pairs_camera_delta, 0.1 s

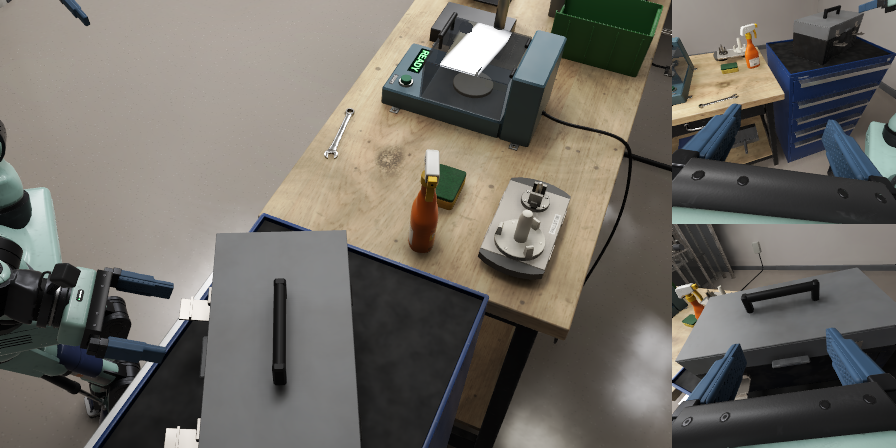R -240 131 1004, 92 22 32, 4 75 -65, 93. L -470 -447 1507, 67 73 -17, -74 61 -30, 94. Camera 1139, 1 -66 -75

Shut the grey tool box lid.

done
